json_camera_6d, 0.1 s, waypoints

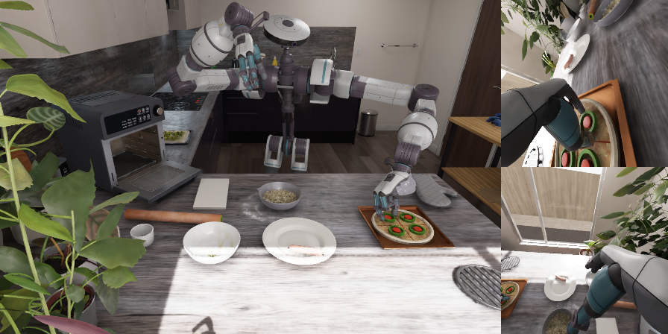R 29 -315 1126, 39 85 34, -29 47 -84, 119, tips 21 -14 152, 30 130 154, 6 130 155. L 542 185 1232, 16 98 14, 87 -21 44, 30, tips 23 -24 153, 22 -93 154, 9 -55 79. Base. Camera 737, 0 -90 -43
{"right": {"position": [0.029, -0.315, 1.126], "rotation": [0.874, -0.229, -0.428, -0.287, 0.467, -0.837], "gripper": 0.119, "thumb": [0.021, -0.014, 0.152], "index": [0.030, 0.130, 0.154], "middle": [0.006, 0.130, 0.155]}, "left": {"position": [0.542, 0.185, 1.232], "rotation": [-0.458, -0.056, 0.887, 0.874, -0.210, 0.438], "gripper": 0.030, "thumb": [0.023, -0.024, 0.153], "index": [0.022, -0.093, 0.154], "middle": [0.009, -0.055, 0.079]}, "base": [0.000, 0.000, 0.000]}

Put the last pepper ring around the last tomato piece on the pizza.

{"right": {"position": [0.029, -0.316, 1.126], "rotation": [0.874, -0.229, -0.428, -0.287, 0.467, -0.837], "gripper": 0.119, "thumb": [0.021, -0.014, 0.152], "index": [0.030, 0.130, 0.154], "middle": [0.006, 0.130, 0.155]}, "left": {"position": [0.542, 0.187, 1.233], "rotation": [-0.457, -0.054, 0.888, 0.874, -0.209, 0.438], "gripper": 0.015, "thumb": [0.022, -0.031, 0.152], "index": [0.023, -0.087, 0.154], "middle": [0.009, -0.055, 0.079]}, "base": [-0.001, 0.000, 0.001]}
